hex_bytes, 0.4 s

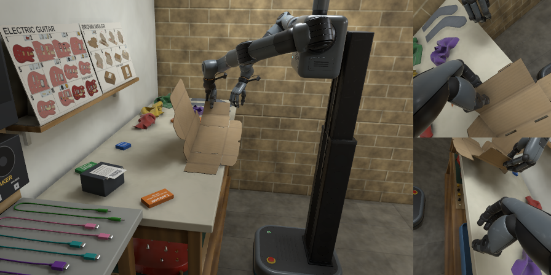R 216 504 1866, 9 99 7, -71 11 -70, 31, tips 17 23 124, 26 71 125, 6 71 124, -15 71 121. L 36 460 1649, -6 92 -38, -13 -39 -91, 0, tips 17 -37 124, 24 -50 125, 6 -52 124, -13 -53 121. Base. Camera 1465, 1 37 93, 100 -2 0

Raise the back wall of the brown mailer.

800800800800800800ABD80080080080080080080080080080080080080473598B8CC7F97FDFFC800800800800800800800800800800800800800800800
